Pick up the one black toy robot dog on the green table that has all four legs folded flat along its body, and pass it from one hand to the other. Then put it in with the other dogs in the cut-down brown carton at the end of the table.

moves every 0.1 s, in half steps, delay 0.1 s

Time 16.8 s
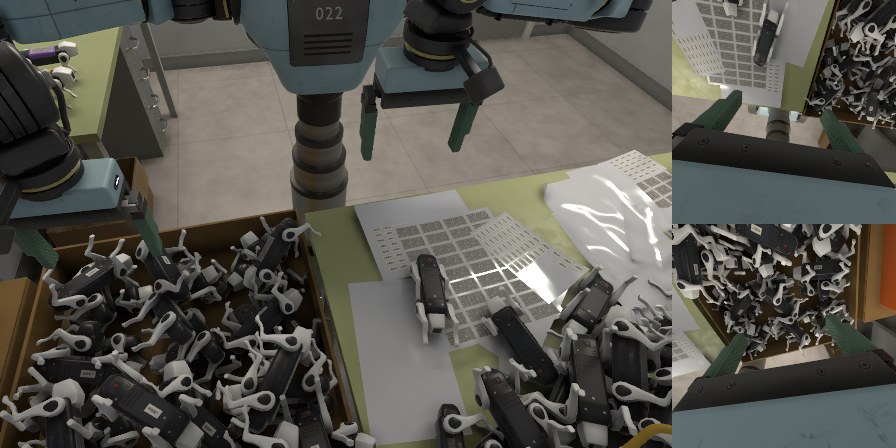C551 R433605320500600500402500482110e384562376 L527587353501600500402501482110e590550389

hold
R502500500
R506500501 L504502499
R517502504 L510514500500502500500
R531504508 L520532501500506500483
R543506510 L529556499500508500500
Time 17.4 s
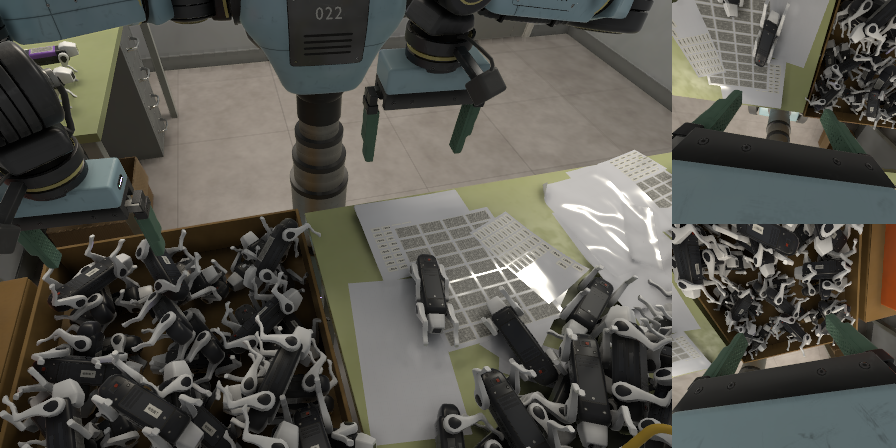C551 R436605321500600500402500482110e386562375 L528589353501600499401501484103e593552390

R552508513 L535578498500508500500
R556508514 L535590500500510500500
R556506514 L537594501500510500500
R556506516 L537596501500510500500
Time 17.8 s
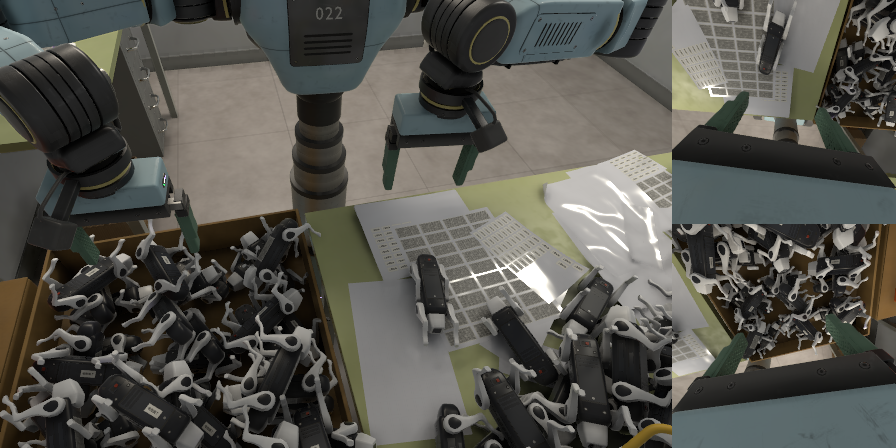C551 R447607324500600500402500482110e391562371 L536606353501600499400500491093e600562392

R558508516 L537596501500510500500
R556508514 L537596501500510500500
R556508514 L535596500500508500500
R552508513 L529588499500508500500e515536514
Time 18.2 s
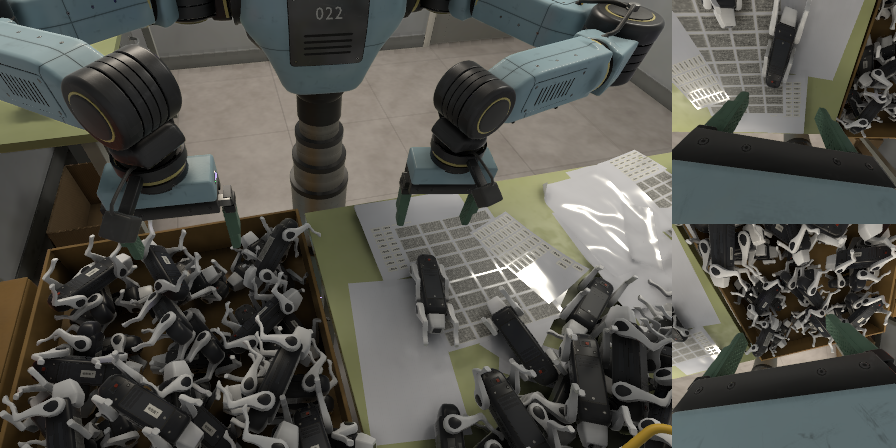C551 R459608327500600500402500482110e398562367 L544627353500600500400500498093e606574396

R547506511e528494486 L521576499500506500500
R531504510 L512554501
R517502506 L506532501
R508502502 L502514500
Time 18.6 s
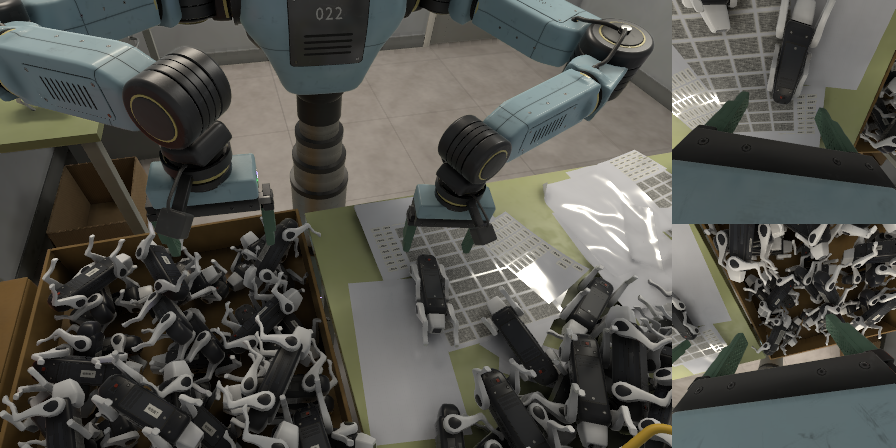C551 R468610329500600500402500482110e402562364 L548642353500600500400500501093e607579398

hold
hold
hold
L498504500
L498514500500502500500
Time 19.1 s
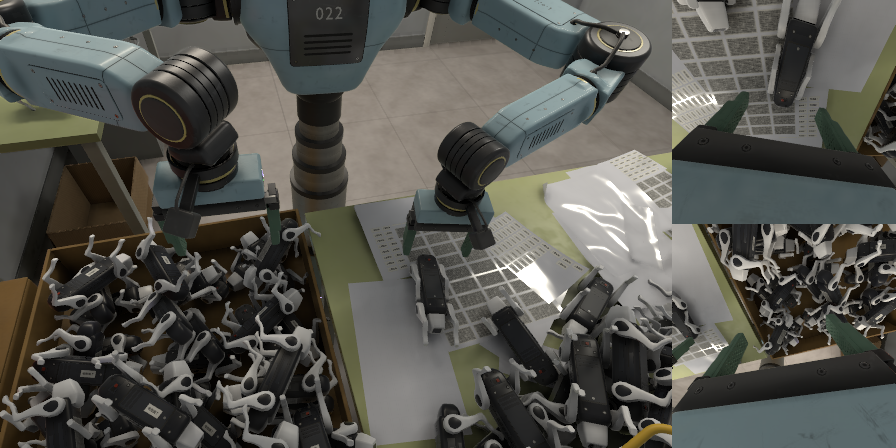C551 R469610329500600500402500482110e402562364 L548643352500600500400500501093e607579398

L498536500
L500556498500502500500
L500562498
L500556500
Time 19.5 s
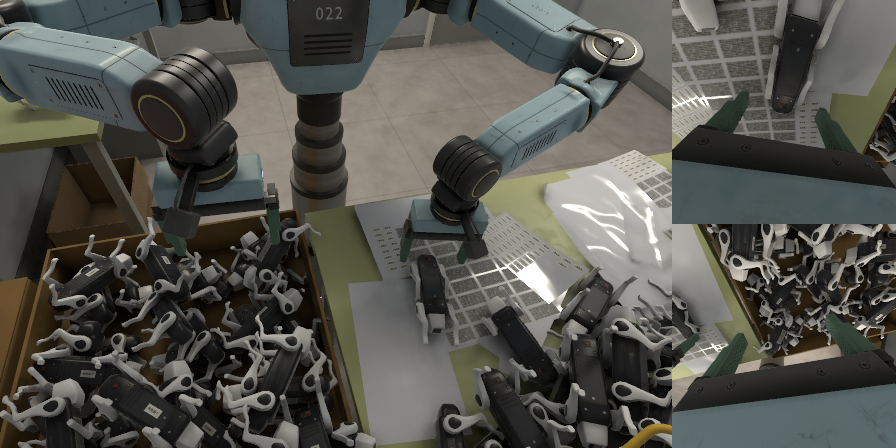C551 R469610329500600500402500482110e402562364 L548652352500600500400500502093e606584397

L500538500
L500522500
hold
hold
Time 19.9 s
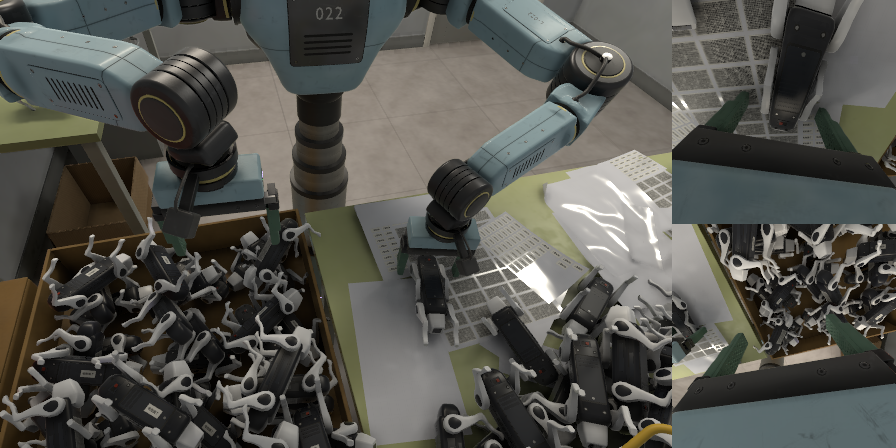C551 R469610329500600500402500482110e402562364 L548659352500600500400500502093e605587398

L500500500500500500460
L500500500500500500460
L500500500500500500460
L500500500500500500460
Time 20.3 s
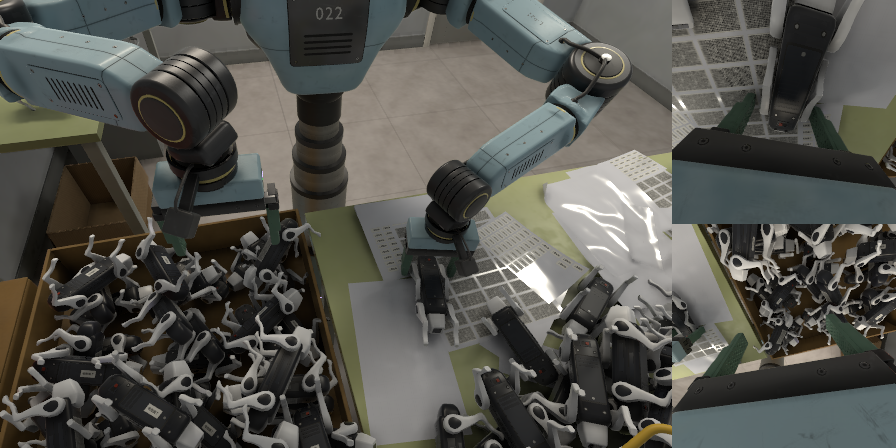C551 R469610329500600500402500482110e402562364 L547659352500600500400500502062e605587398

L500500500500500500490
L500500500500500500490
L500498500500500500490
L500494500
L500486500
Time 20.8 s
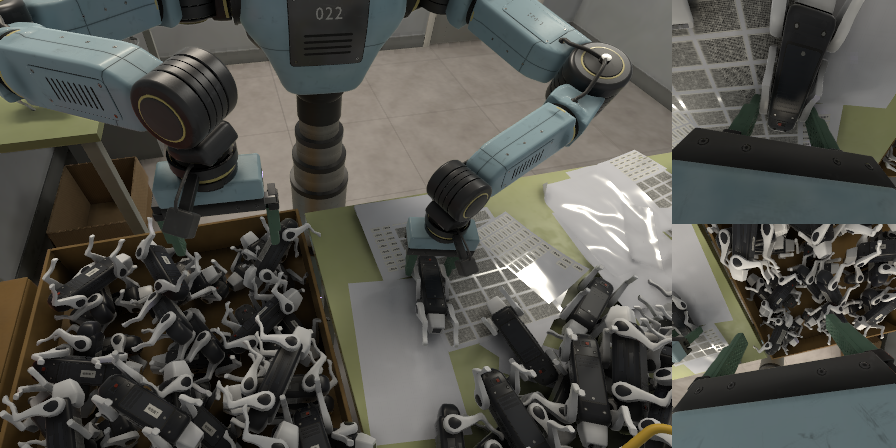C551 R469610329500600500402500482110e402562364 L547659352500600500400500502060e605587397

L500466500
R502500500 L498444500
R507500504499502494500 L492428500501500504500
R517502506499504485470 L481422502502502509500
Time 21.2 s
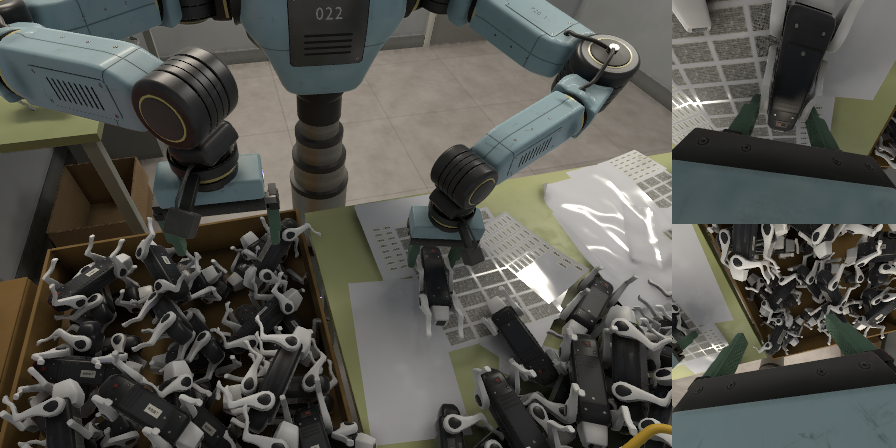C551 R469610330502600500402502482110e402562364 L547648352499600500400499502060e606582398

R527504509499506477500 L462420503502502517500
R535504510501508471500 L441420504502504525500
R540504514499508469500 L426428507503504530500
R542506514500510467500 L420440509502504533500
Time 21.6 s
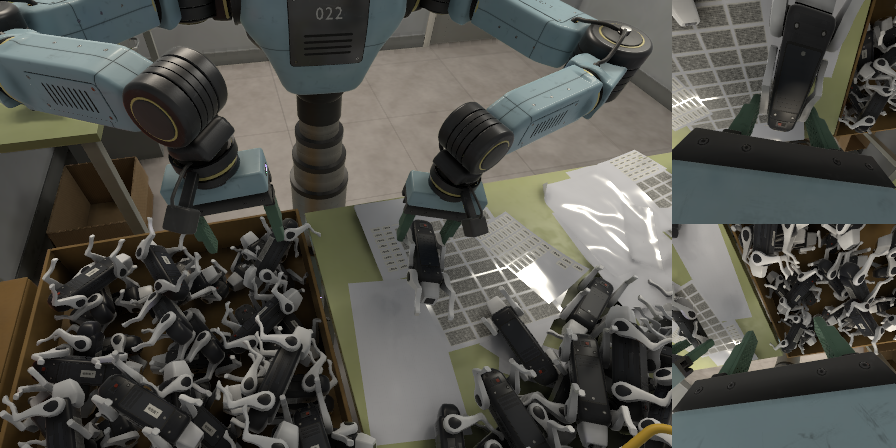C551 R476611332521598499403521488080e398566366 L535631354482598502402482505060e606577397

R542504512500510465500 L418460509502504535500
R540504512498508465500 L418480509502504535500e489516493
R540502512498508465500 L420492509504504536500
R540502512500510467500 L426494509502504535500
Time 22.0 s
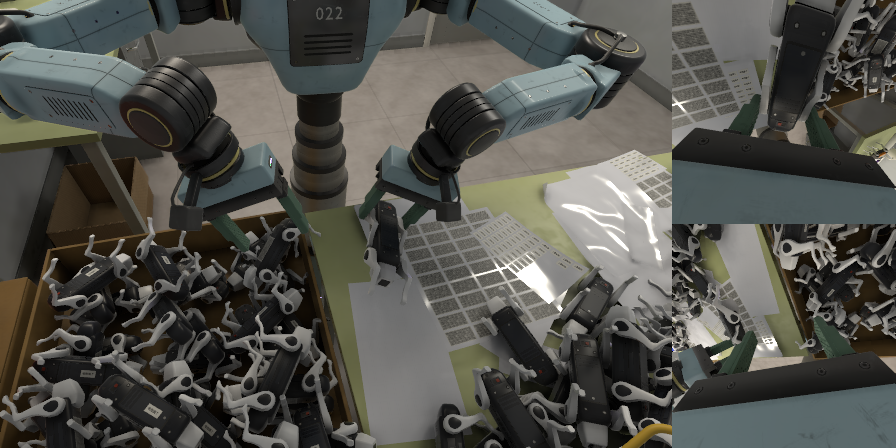C551 R485611335546589496411546494080e393572369 L518625356458590505410457507060e603581395

R542502512500510467500 L442496509502506535500
R540502514500510467500 L462496505502506535500
R534500512499508469500 L479496501503504532500
R531500510500506473500 L490496500502502527500
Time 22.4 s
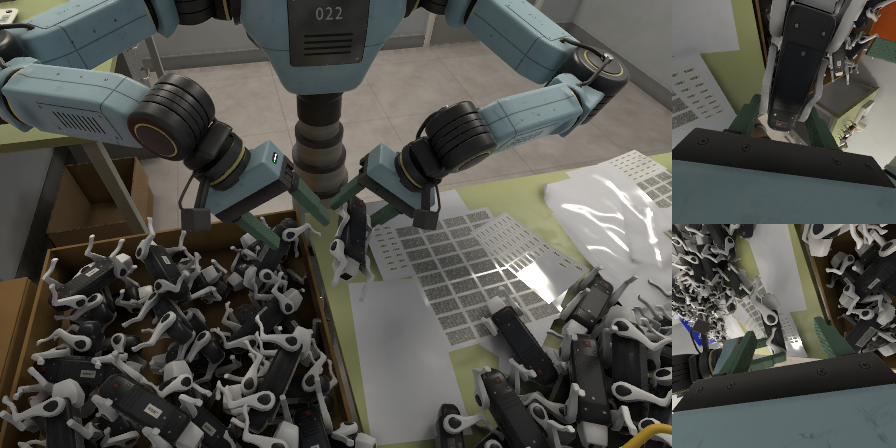C551 R494612337565575492424565500080e390578372 L508624357437577509424436510060e603589397

R521500505500504482500 L496496501500502518500
R510500502498502489500 L500498502500500508500
R504500501499502496500 L500498500501500502500
hold
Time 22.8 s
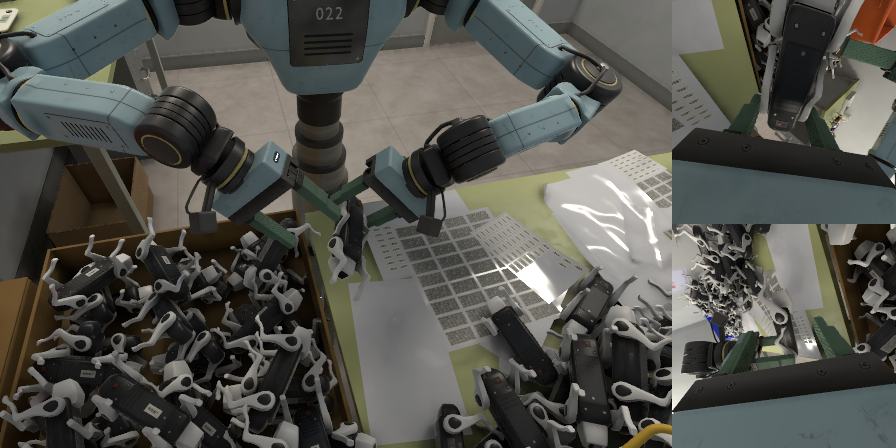C551 R497612338572569490431572501080e388580373 L508624357430571510430429510060e604592399

hold
hold
R504504501
R511512498e508496494
R528528496 L500500500
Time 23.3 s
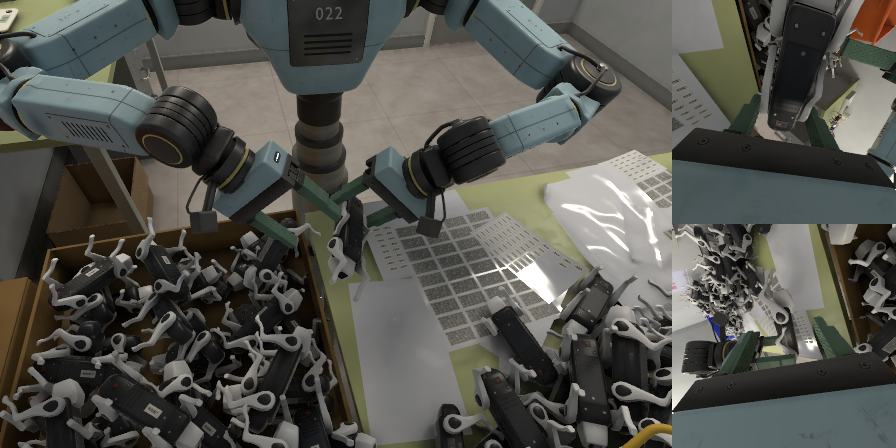C551 R498612338572569490431572501080e389580372 L508624357430571510430429510060e604592399

R541542493502500500500
R549550493
R547546493
R534532496
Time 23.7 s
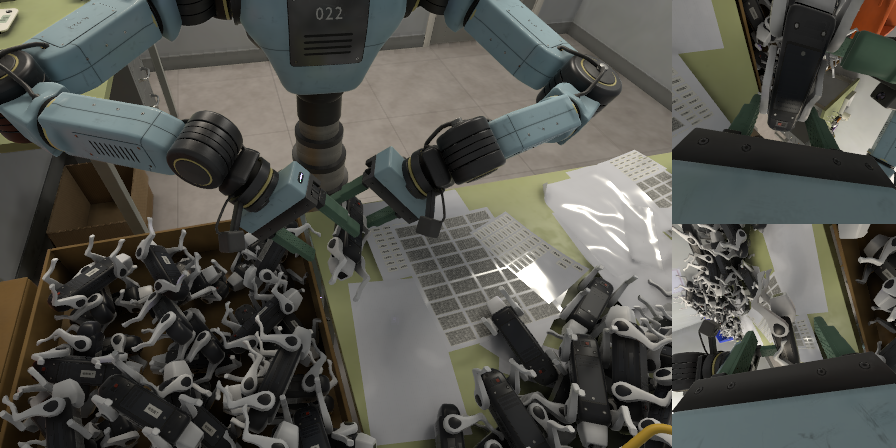C551 R507621337572569491431572502080e398585367 L508624357430571510430429510060e604592399

R517516498
R506508499
hold
hold
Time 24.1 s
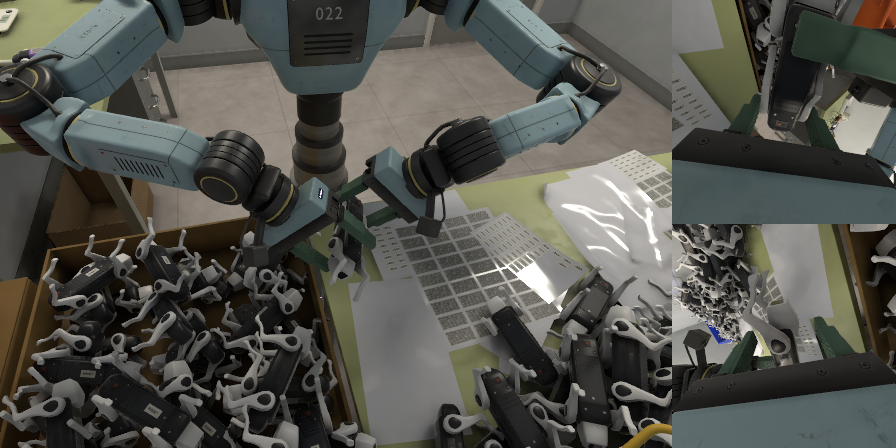C551 R510625336572569491431572502080e400586367 L508624357430571510430429510060e604592399

R500498500500500500460
R498498500500500500460
R500500500500500500460
R500500500500500500460
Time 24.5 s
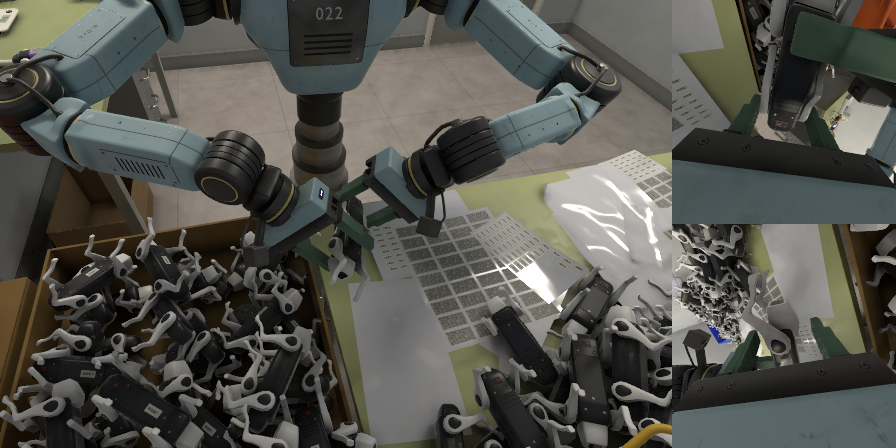C551 R510625336572569491431572502057e400586367 L508624357430571510430429510060e604592399

R500500500500500500460
R500500500500500500461
L500500500500500502534
hold
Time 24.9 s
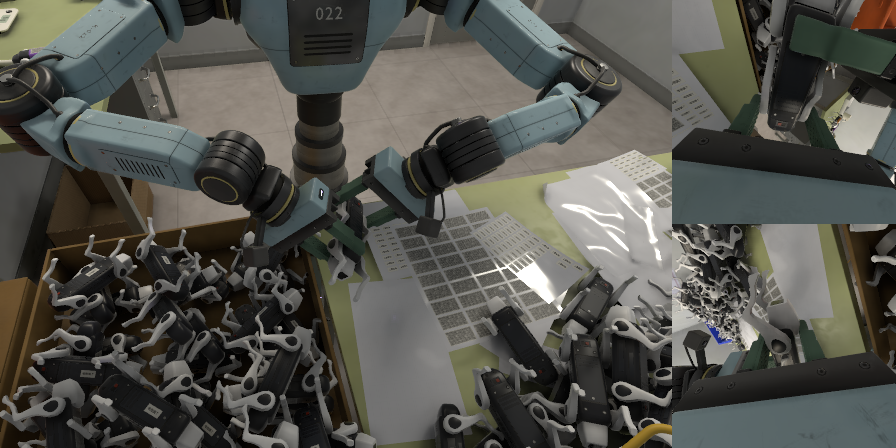C551 R510625336571569491431572503038e400586366 L508624357430571510430430510062e604592399

hold
hold
L502498500
L506494499
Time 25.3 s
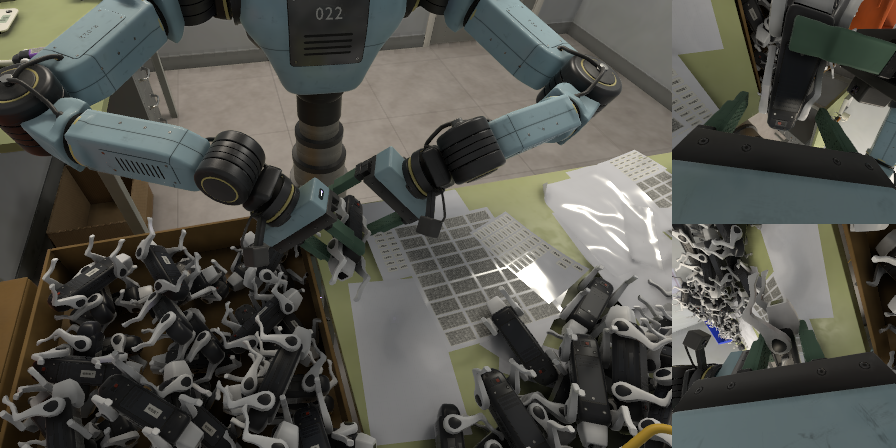C551 R510625336572569491431572502037e400586367 L508624357430571510430429510094e604592399

R498500500 L515484499
R494500499500502502500 L534464496
R488500499499506506500 L556444491
R472500495497514512500 L571430488
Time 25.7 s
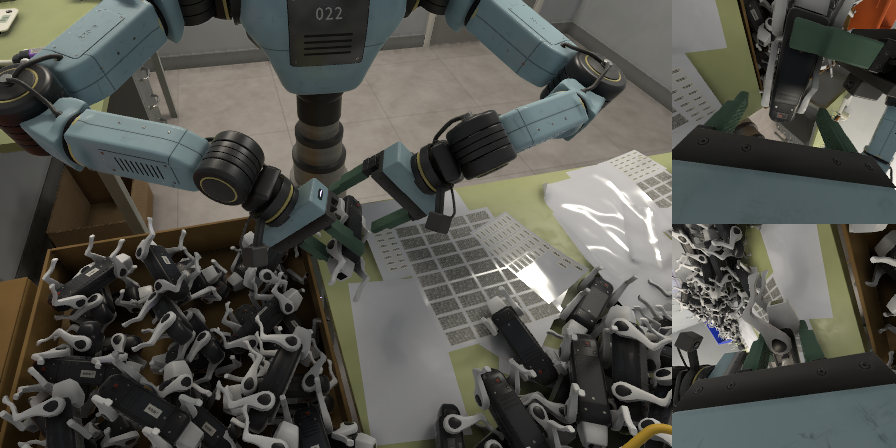C551 R509625336571570490430571503037e399585367 L513618356430571510430429510094e608589401

R455500491498522516500 L575426489
R443500490497526520500 L568428490
R437502489496528524500 L560440492
R435502488496530526500 L538462495
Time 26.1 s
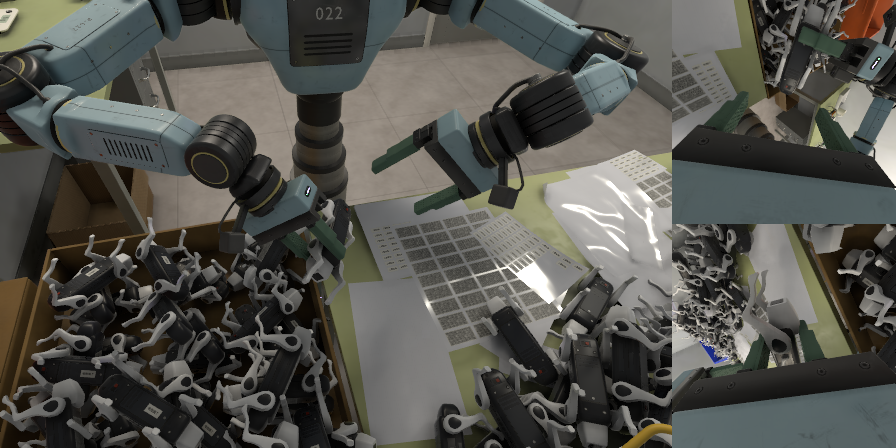C551 R499625334558578478423562513037e395581369 L528603354430571510430429510094e614582405

R435502488496530524500 L517482496
R435500488496530524500 L504494499
R435500486496530524500
R438500485496530524500e496480501
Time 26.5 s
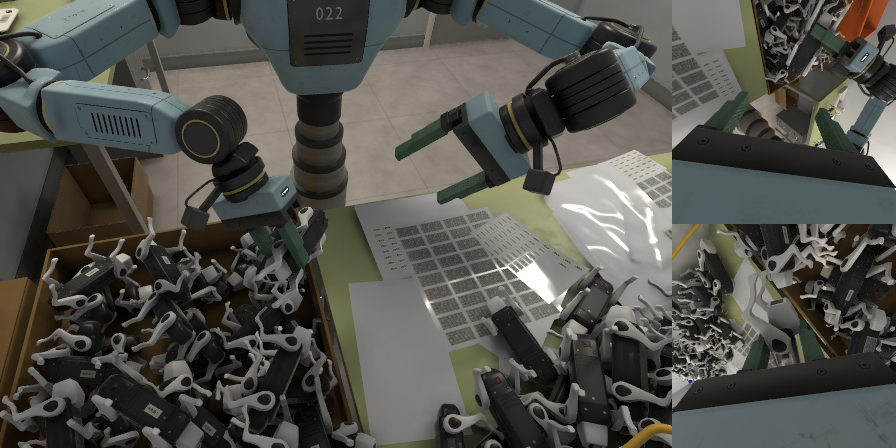C551 R485625332537586464418548530037e392577370 L532599354430571510430429510094e615581406

R436500484496530524500e498476500
R436498482496530526500e503482497
R436500482496528526500
R437500481496528524500
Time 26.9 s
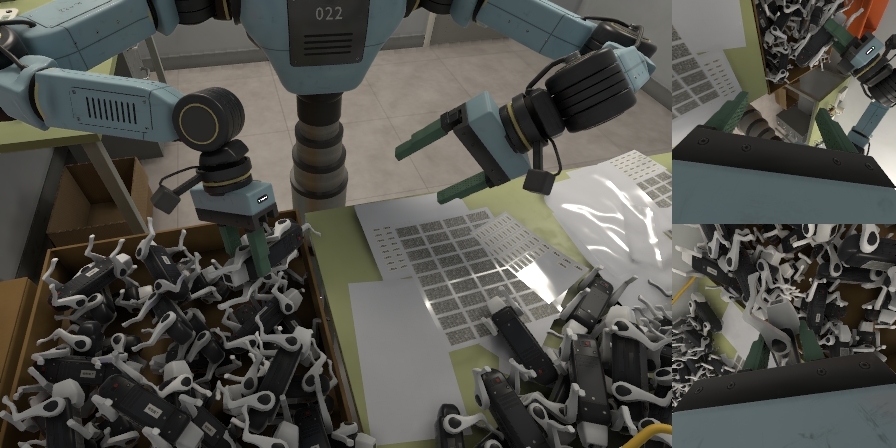C551 R471625328511589456419534547037e392574370 L532599354430571510430429510094e615581406

R437504481496530524500
R439514481496530524500
R443528482497526522500
R456544487498520516500
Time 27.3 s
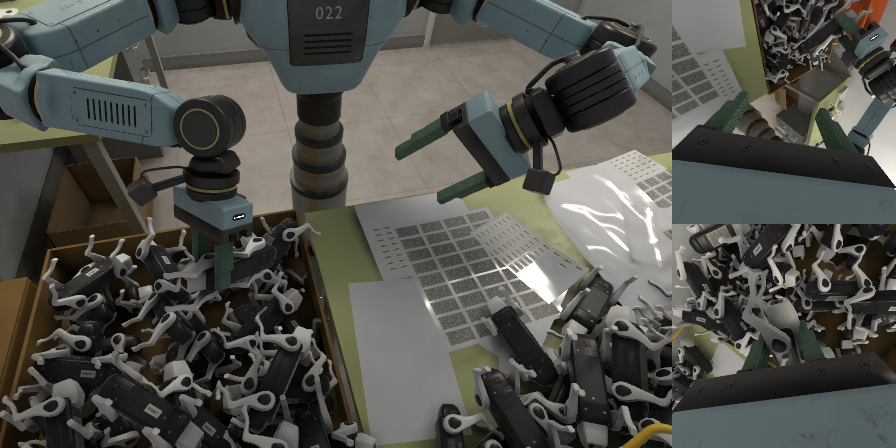C551 R457628324486587454426522564037e393574369 L532599354430571510430429510094e615581406

R471554491497514512500
R486558497
R496558499
R500556500
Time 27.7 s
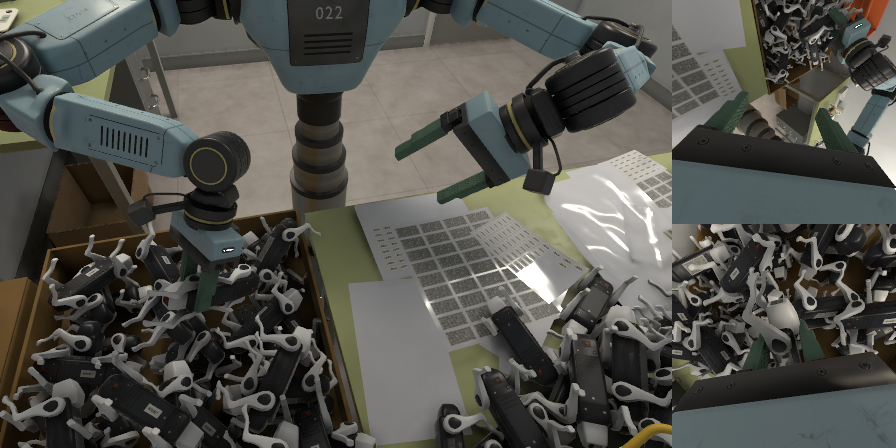C551 R452639322476585454430518570037e395580369 L532599354430571510430429510094e615581406

R500556500
R502554500
R500548502
R500532502
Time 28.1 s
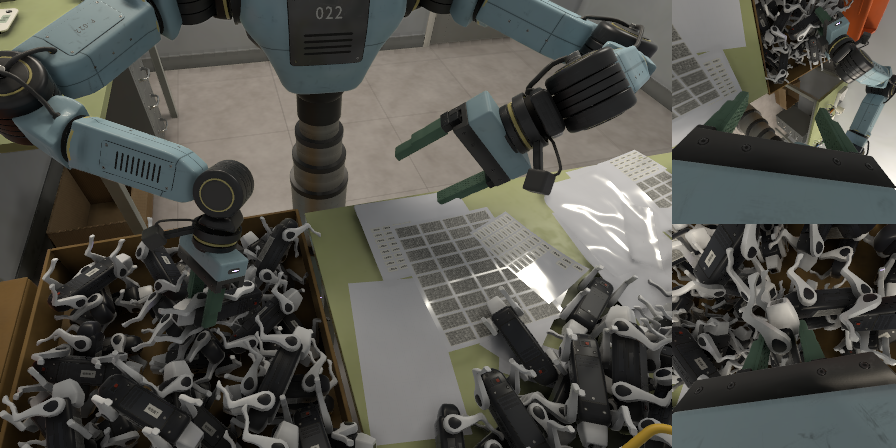C551 R452651322476585454430518570037e396585369 L532599354430571510430429510094e615581406

R500516500
R500506500
R500502500
hold
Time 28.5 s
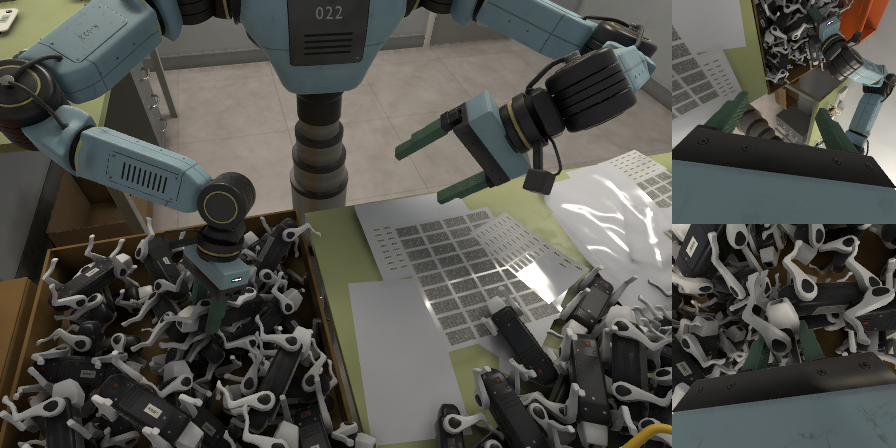C551 R452655322476585454430518569037e396586369 L532599354430571510430429510094e615581406

hold
R500500500500500500526
hold
hold
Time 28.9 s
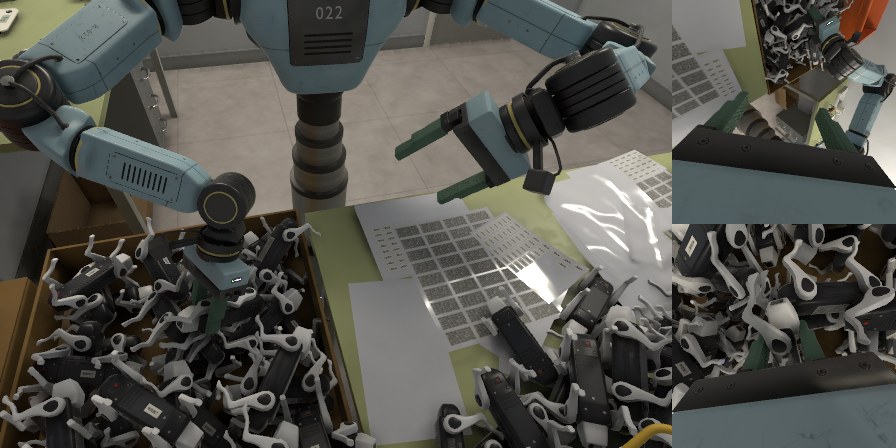C551 R452655322476585454430518569051e396586369 L532599354430571510430429510094e615581406

hold
R501498502
R503492505
R506476510
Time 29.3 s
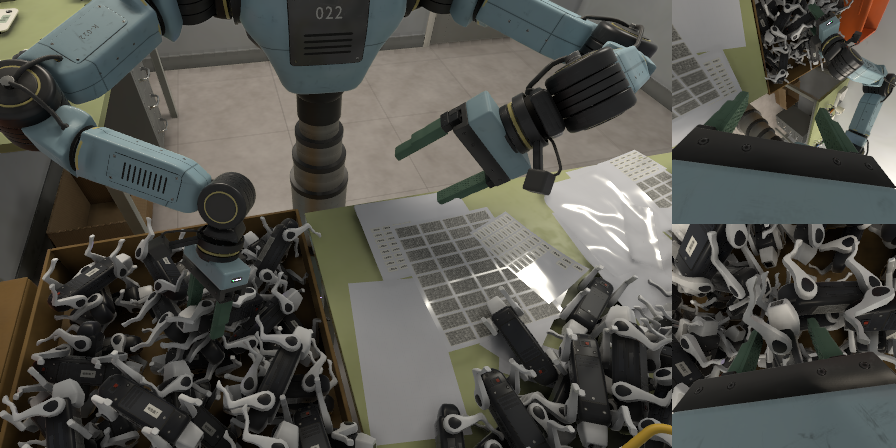C551 R452655323476585454430518569063e396586369 L532599354430571510430429510094e615581406

R512456519e499478496
R514432526e499464494
R514410526
R510402519502502500532
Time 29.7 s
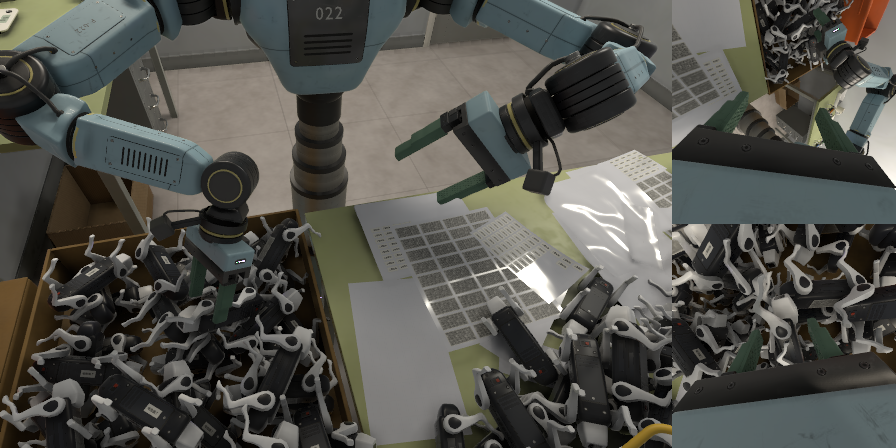C551 R454643327476585454430518569063e396579368 L532599354430571510430429510094e615581406

R504410509
R501432504500500500500
R500460500
R500482500
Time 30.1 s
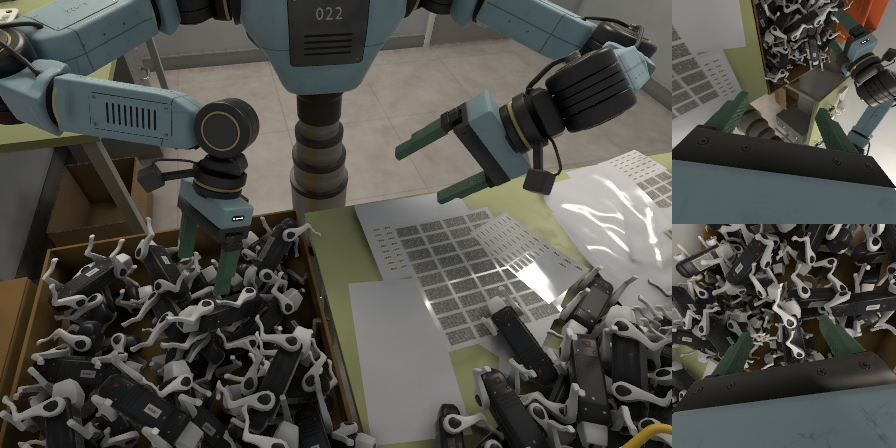C551 R455626329476585454430518570095e395572368 L532599354430571510430429510094e615581406

hold
hold
hold
hold
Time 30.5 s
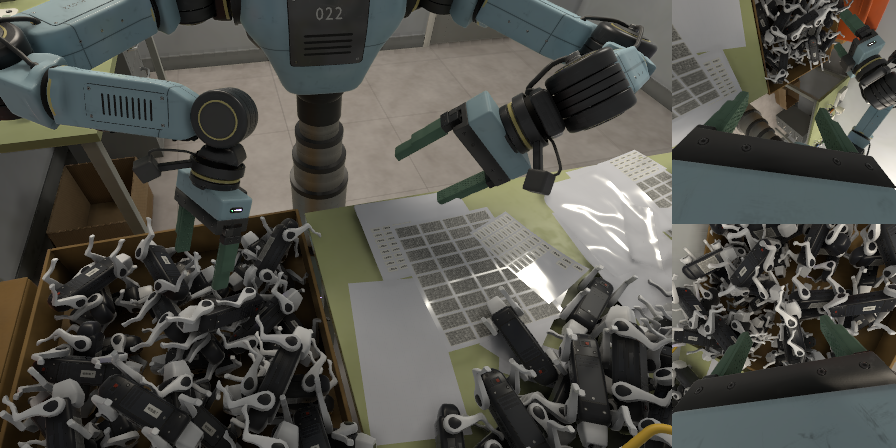C551 R455624329476586454430518570095e395572368 L532599354430571510430429510094e615581406

hold
hold
hold
hold
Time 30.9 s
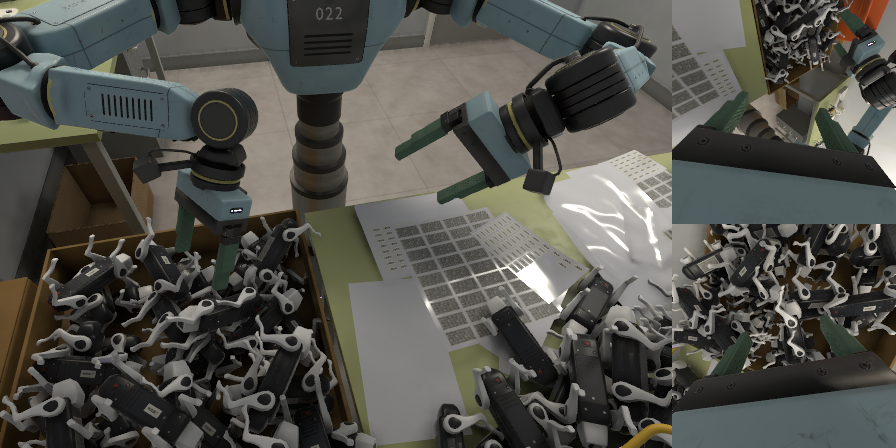C551 R455624329476586454430518570095e395572368 L532599354430571510430429510094e615581406

hold
hold
hold
hold
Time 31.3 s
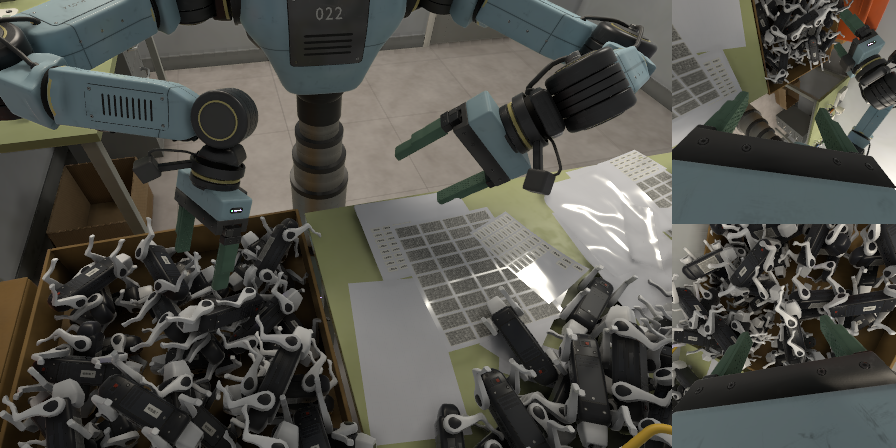C551 R455624329476586454430518570095e395572368 L532599354430571510430429510094e615581406

done
